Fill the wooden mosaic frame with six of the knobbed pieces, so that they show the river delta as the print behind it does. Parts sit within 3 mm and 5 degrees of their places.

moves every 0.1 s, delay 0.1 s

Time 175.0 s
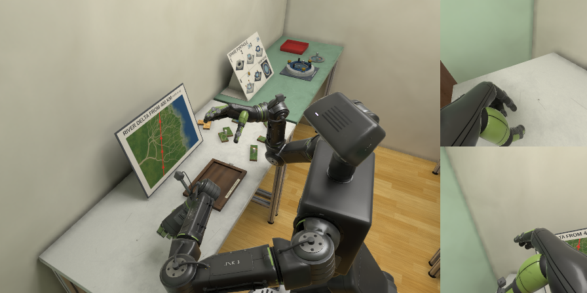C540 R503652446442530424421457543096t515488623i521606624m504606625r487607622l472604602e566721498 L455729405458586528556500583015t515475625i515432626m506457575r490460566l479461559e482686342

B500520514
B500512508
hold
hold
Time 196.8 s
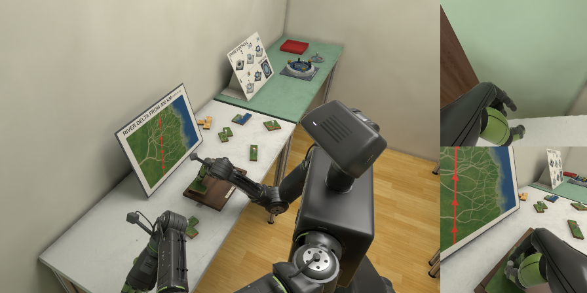C540 R484733473455589509517498598002t515535624i516559626m506545565r490542557l479542552e559740449 L439719355451587511521500598015t515475625i515432626m506457575r490460566l479461559e486675302

R501504502500503499500
R501506502501505499500
R502506502501507500500
R502507502501506500500
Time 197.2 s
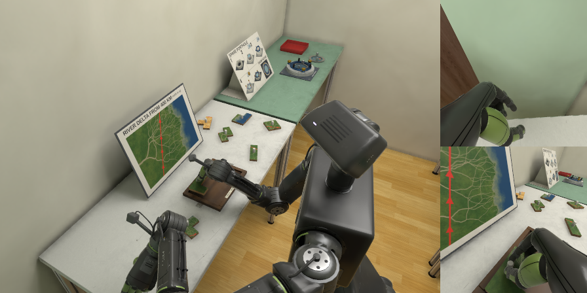C540 R484735474456589513523497597002t515535624i516559626m506545565r490542557l479542552e559740449 L439719355451587511521500598015t515475625i515432626m506457575r490460566l479461559e486675302

R502509501
R501509501
R501507501
R500505500
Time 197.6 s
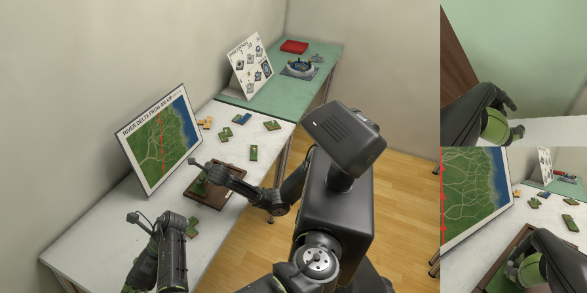C540 R484740474457589515527496596002t515535624i516559626m506545565r490542557l479542552e561741447 L439719355451587511521500598015t515475625i515432626m506457575r490460566l479461559e486675302

R499503499
R498501499
R499501500
hold
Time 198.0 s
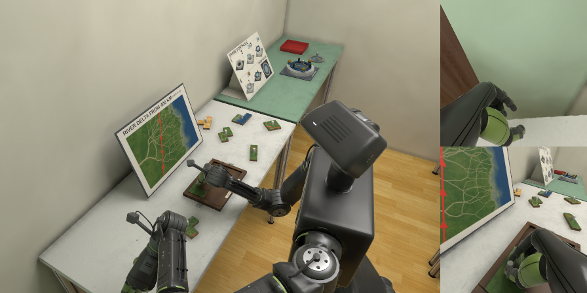C540 R483741474457589515526496596002t515535624i516559626m506545565r490542557l479542552e561741447 L439719355451587511521500598015t515475625i515432626m506457575r490460566l479461559e486675302

hold
R501500501
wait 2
Rt501504499i501495498
R501500500t500501500i500499500
Rt500498500i500502500
Rt500496500i499504500
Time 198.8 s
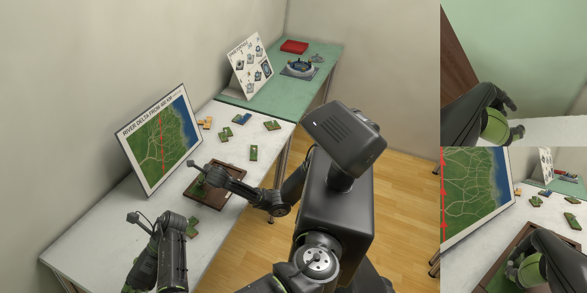C540 R483741474457589515527496596002t515535624i516559626m506545565r490542557l479542552e561741447 L439719355451587511521500598015t515475625i515432626m506457575r490460566l479461559e486675302

Rt500492500i499508500m500500501r500499501l500499501
Rt500488500i499513499m500499505r500499502l500498504
Rt500491500i500510500m500500504r500497504l500499503
Ri500505500m500499507r500499506l500499503
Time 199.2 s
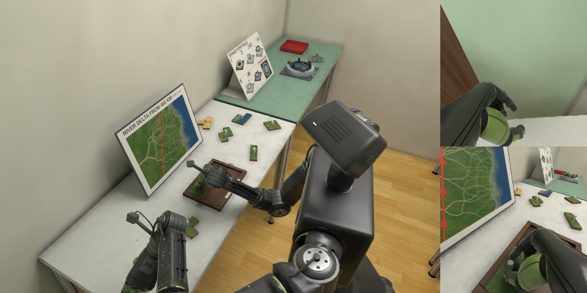C540 R483742474457589515526496596013t515527625i515567626m506544566r490542558l478540553e561741447 L439719355451587511521500598015t515475625i516432626m506457575r490460566l479461559e486675302

R502494501l500500503e497498507
R502485502m500499504e493495511
R504477508m500500502r500500502e490493512
R508473518499501500500r500500502l501500501
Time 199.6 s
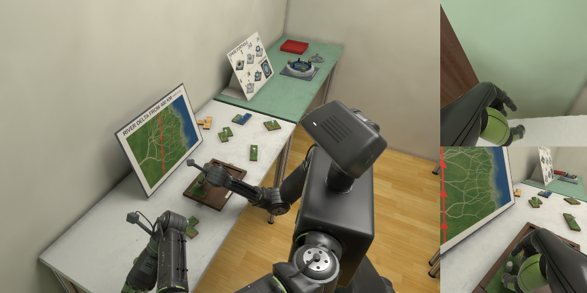C540 R483739474457589515526496596021t515522624i515572626m506543573r490540564l478540557e560740449 L439719355451587511521500598015t515475625i516432626m506457575r490460566l479461559e486675302

R514476531499502501500l501500501
R518482541500503501500
R521488548500503500500m500500501l500499501
R521492550500503500500
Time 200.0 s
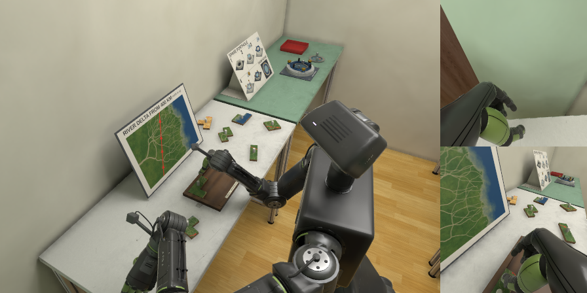C540 R488730486457589516529497596021t515522624i515572626m506543573r490540566l479540559e558738456 L439719355451587511521500598015t515475625i515432626m506457575r490460566l479461559e486675302

R521495550500503501500
R521496550500503501500e514498524
R521496550500503501500e514497525
R521497551500504501500e513496524
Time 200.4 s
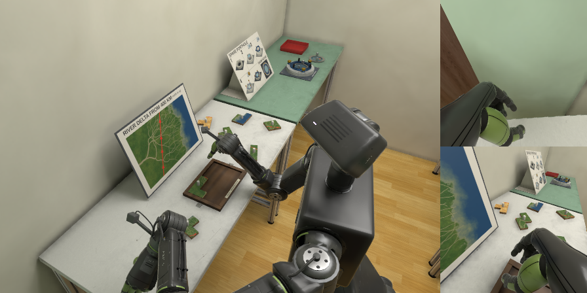C540 R497727507456588517533498594021t515522624i515572626m506543574r490540566l478539559e563737466 L439719355451587511521500598015t515475625i515432626m506457575r490460566l479461559e486675302

R521497550500504501500
R521497549501503500500
R521498549501503500500
R521499549500503501500
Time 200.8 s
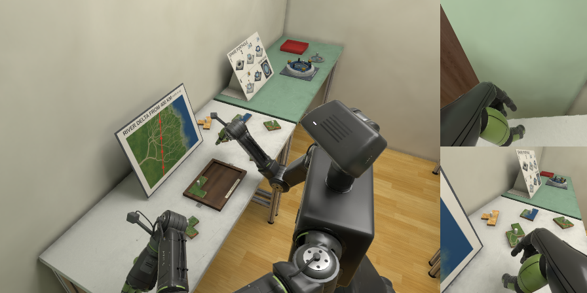C540 R505726529457588519537499593021t515522624i515572626m506543574r490540566l478539559e569736475 L439719355451587511521500598015t515475625i516432626m506457575r490460566l479461559e486675302

R521500550500504501500e512491520
R521500550500504501500e512490521
R521500549500503501500
R521501549501503501500
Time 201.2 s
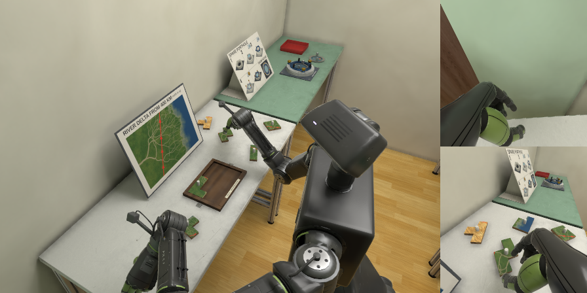C540 R514727550457588520542499591021t515522624i515572626m506543574r490540566l478539559e574732484 L439719355451587511521500598015t515475625i516432626m506457575r490460566l479461559e486675302

R520501548501503500500
R520502549500504500500
R520502549500504501500
R520503548501503501500e506482520
